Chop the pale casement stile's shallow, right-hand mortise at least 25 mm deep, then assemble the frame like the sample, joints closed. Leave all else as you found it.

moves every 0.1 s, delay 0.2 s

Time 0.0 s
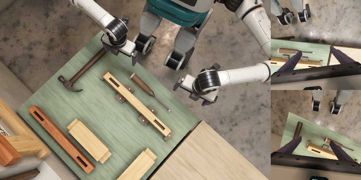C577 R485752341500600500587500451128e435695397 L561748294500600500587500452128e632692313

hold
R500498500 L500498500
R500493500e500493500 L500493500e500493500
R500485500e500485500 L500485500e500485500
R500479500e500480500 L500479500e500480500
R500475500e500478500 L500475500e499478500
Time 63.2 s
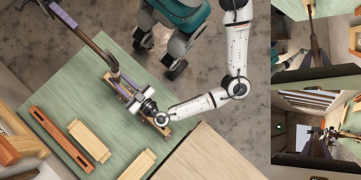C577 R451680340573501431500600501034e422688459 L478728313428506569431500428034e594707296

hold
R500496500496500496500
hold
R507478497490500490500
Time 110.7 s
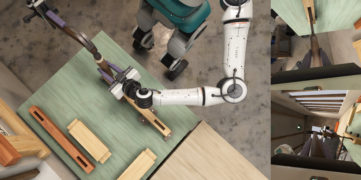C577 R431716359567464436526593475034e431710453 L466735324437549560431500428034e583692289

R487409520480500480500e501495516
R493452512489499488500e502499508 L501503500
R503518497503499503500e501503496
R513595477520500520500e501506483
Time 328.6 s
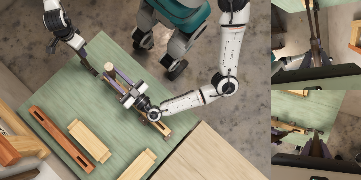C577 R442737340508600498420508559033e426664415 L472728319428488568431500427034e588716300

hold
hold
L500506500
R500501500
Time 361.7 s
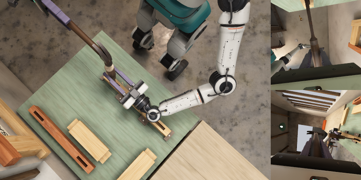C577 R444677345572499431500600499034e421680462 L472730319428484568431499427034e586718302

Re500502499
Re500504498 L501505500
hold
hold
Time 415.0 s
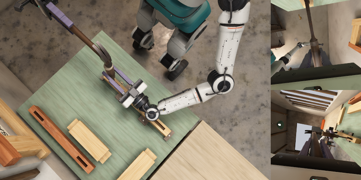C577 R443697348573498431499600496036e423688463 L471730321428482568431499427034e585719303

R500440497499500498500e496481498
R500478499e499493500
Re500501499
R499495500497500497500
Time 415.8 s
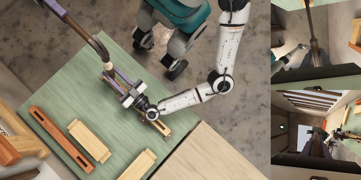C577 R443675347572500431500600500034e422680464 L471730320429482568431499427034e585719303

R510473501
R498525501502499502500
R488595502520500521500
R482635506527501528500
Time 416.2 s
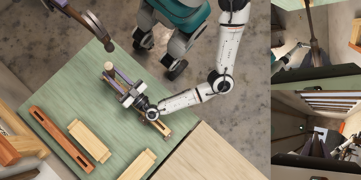C577 R448668347570474434517596480034e423687463 L471730320429482568431499427034e585719303

R489577505
R501500500500500498500
R507466497496500495500
R509446496493500491500
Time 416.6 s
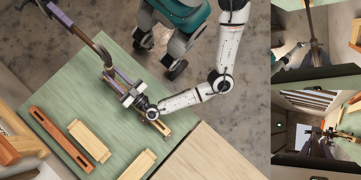C577 R444696349572497431500600495034e424689464 L471730321429482568431499427034e585719303

R510414497484500484500e498492500
R511407498480500480500e498498495 L501504500
R505451499489500489500e500503497
R497518501503499503500e500500500
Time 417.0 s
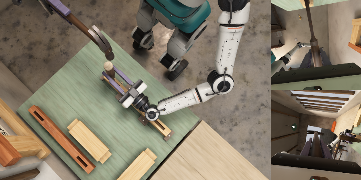C577 R448669347570474433516597480034e423687464 L471730321429482568431499427034e585719303

R487596502519500520500e500496504
R481636505527501528500e500499501
R489578505515500514500e501503500 L500505500
R500499500503500501500e501500503
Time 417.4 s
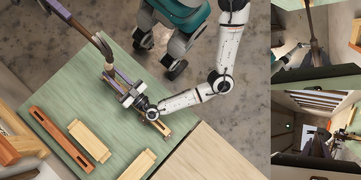C577 R445690348572499431499600497034e423685464 L471730320429482568431499427034e585719303

R502451495504501500500e497484503
R499428494504500499500e495475500
R499441497 L501506500
R500478499
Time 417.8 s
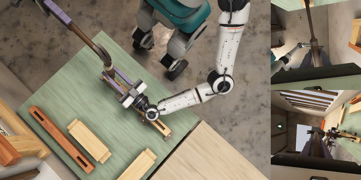C577 R443685347572501431499600500034e423685464 L471730320429482568431500427034e585719303

L500506500
R500495500496500496500
R500496500495500495500
hold
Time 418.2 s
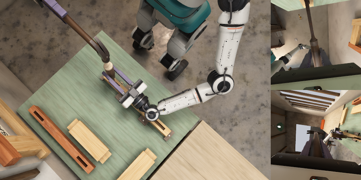C577 R443676347572503431498600502034e422680463 L471730320429482568431499427034e585719303

R500497499497500496500
hold
R501497500497500497500
hold
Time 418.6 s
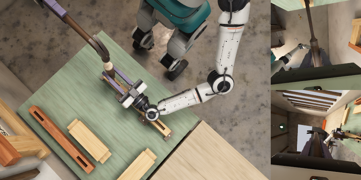C577 R443675347572501431500600501034e422681463 L471730320429482568431499427034e585719303

R502493499495500495500
R511466498482500484500
R518445499472500475500
R511472502
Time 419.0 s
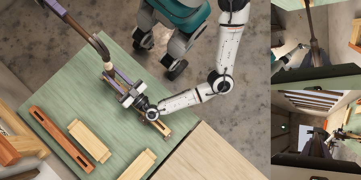C577 R444673347572494431504600496034e422681464 L471730320429482568431499427034e585719303

R499525502502500502500
R487595502520500521500e499488507
R480634505527500529500e498491500
R488577504515500514500
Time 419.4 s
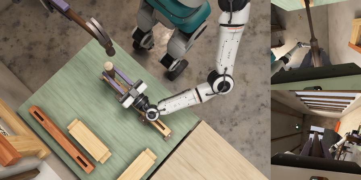C577 R448673347571480432512598484034e423688464 L471730320429482568431499427034e585719303

R501500500500501498500
R507466497496501495500
R509446496493500491500
R511415497484499484500
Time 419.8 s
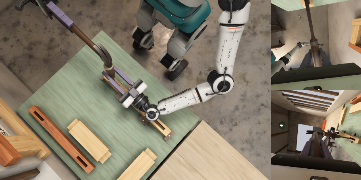C577 R444692348572495431502600495034e423688464 L471730320429482568431499427034e585719303

R511407498480500480500
R506451499489500489500
R497518501503499502500
R486597502519500520500
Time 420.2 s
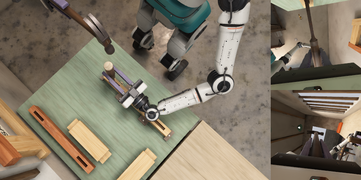C577 R449661347568467434521594475034e423688463 L471730320429482568431499427034e585719303

R480636504527501528500
R488578504515500514500e499495500
R500499500501500498500e499493502
R502451496501501498500e497483504
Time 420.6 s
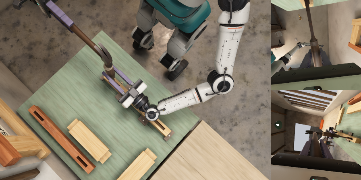C577 R443697348573501431496600498039e423687464 L471730321429482568431499427034e585719303

R500428495502500498500e496476502
R500441497e496481497
R500478499e499496498
Re500502499
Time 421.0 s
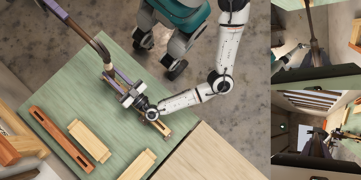C577 R444676347572499431500600499034e422680463 L471730320429482568431499427034e585719303

hold
L501505500
R502492499495500494500
R510466498482500483500
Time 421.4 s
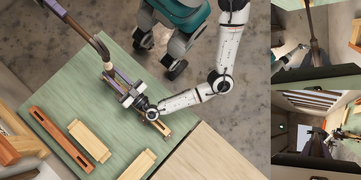C577 R444675347572501431499600500034e422680463 L471730320429482568431499427034e585719303

R516445499472500475500
R509473501
R498525501502500502500
R488595502520501521500 L500506500
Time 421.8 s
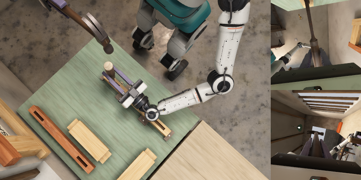C577 R448661347568467435522594475034e423687463 L471730320429482568431499427034e585719303

R482634506527501528500
R489578505514500513500
R501501500500500498500
R507465496497500495500
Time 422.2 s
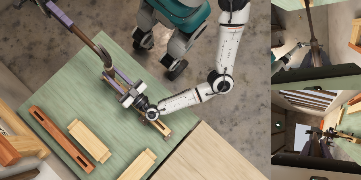C577 R443698349572499431498600496039e424689463 L471730321428482568431499427034e585719303

R509445496493500492500
R511414497485500486500e498492500
R511408498482500481500 L501505501
R505451499489499489500
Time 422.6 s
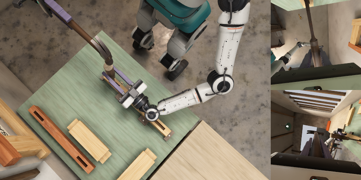C577 R446681347571486431508599488034e424689464 L471730320429482568431500427034e585719303

R497518501502499502500
R486596502520500519500
R481636505528501528500
R489578505515500515500
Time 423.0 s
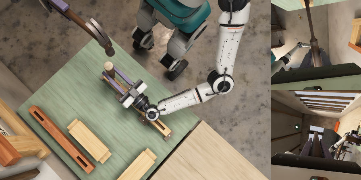C577 R447673347571481433512598485034e423687463 L471730320429482568431499427034e585719303

R501500500501500499500 L501505500
R502451495501501498500e496480503
R500429494503500498500
R499441497 L501506500
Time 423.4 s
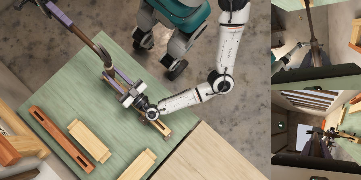C577 R443690347572499431500600499034e423686464 L471730320429482568431500427034e585719303

R500478500
L500505500
hold
R503490499493500494500
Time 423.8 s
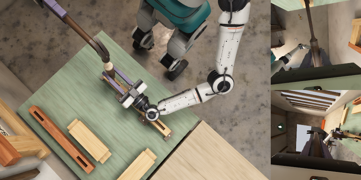C577 R443676347572503431498600502034e422680463 L471730320429482568431499427034e585719303

R513464497481500483500
R520444498472500475500
R512472501
R499525501502500501500 L500506500
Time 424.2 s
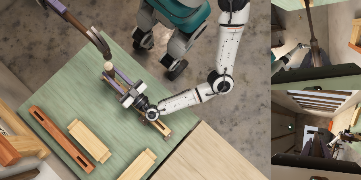C577 R448662346569472434518596479034e423687463 L471730320429482568431499427034e585719303

R487595502520501520500 L500506500
R480634505527501529500e499492503
R488577505514500514500e499497499
R501501501500500498500e500500501
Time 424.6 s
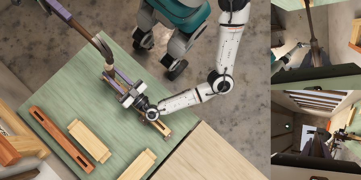C577 R444695347572503431495600499036e423686464 L471730320429482568431499427035e585719303

R507466497497500495500e500495505
R509446496493500492500e499494502
R512415496484500484500e499498498 L501505501
R512407497480500480500e500505494
